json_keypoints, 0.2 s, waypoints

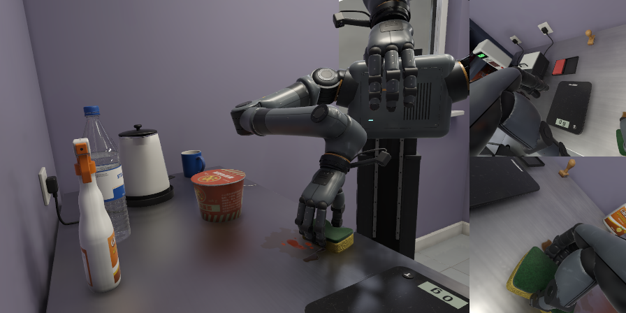R 564 -185 22, 0 1 -100, 87 -50 -1, 44, tips 16 10 124, 26 71 125, 6 70 125, -14 66 122. L 599 -92 300, 0 0 -100, -100 0 0, 96, tips 17 13 122, 29 -106 123, 6 -107 125, -18 -107 121. Camera 1204 -143 339, -92 -33 -22, -33 94 -7
{"right": {"points": [564.5, -185.4, 142.3, 536.1, -168.5, 22.5, 591.7, -200.8, 22.1], "thumb": [16.3, 9.8, 124.2], "index": [25.7, 71.3, 125.0], "middle": [5.6, 69.9, 125.0], "ring": [-14.2, 65.8, 121.9]}, "left": {"points": [599.0, -91.8, 420.1, 541.1, -91.9, 300.0, 657.1, -91.8, 300.1], "thumb": [16.8, 12.6, 122.0], "index": [29.1, -106.0, 123.5], "middle": [5.6, -106.9, 124.6], "ring": [-18.0, -107.0, 121.0]}}

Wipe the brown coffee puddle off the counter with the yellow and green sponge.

{"right": {"points": [594.6, -198.8, 140.1, 573.6, -184.8, 20.2, 615.6, -209.9, 20.0], "thumb": [16.4, 17.3, 124.0], "index": [25.7, 69.0, 124.6], "middle": [5.6, 68.6, 124.7], "ring": [-14.5, 63.1, 121.3]}, "left": {"points": [599.4, -92.6, 420.0, 541.4, -92.7, 300.0, 657.4, -92.6, 300.0]}}
